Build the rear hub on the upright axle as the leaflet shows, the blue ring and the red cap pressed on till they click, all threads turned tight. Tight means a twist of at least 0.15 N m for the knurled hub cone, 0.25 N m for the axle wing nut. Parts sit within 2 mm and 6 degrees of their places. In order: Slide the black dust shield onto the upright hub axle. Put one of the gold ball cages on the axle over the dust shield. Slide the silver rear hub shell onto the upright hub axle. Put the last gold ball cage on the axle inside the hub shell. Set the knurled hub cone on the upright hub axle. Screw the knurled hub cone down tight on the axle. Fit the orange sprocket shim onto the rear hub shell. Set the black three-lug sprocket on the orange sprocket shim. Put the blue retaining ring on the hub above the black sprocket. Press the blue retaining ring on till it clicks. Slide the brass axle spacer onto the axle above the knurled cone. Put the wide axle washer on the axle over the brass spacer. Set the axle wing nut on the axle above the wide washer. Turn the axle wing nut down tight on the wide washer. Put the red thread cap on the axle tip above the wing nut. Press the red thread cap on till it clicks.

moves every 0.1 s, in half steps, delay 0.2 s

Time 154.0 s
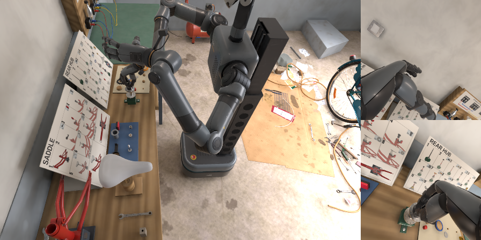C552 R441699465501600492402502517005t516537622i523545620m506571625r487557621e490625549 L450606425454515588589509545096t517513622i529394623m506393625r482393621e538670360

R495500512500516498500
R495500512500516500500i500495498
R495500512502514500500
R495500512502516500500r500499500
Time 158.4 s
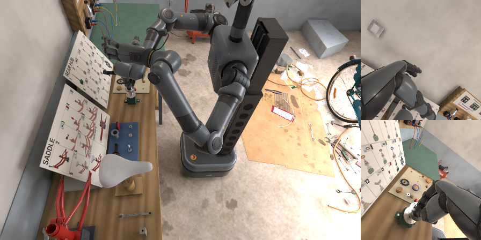C552 R438699465493600498506503600002t512537622i523540618m506572626r487555621e489628513 L450606425455515588589508545096t517513622i529394623m506393625r482393621e538670360

hold
hold
R502498502500500500500
hold
Rt512530485i500498499
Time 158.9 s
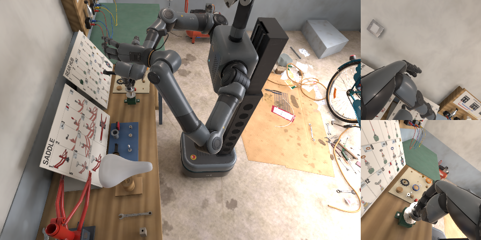C552 R438699465493600498506503600002t513537622i523540618m506573626r487555621e489628513 L450606425455515588589508545096t517513622i529394623m506393625r482393621e538670360

Rt511529485i500499499
Rt508519492i500500499m500486496
Rt501503499i500501500m500497499
Rt498497500i500503500m500501500r500501500
Rt499496500i500504501m500501500r500502500
Rt499496500i500505501m500502500r500503500
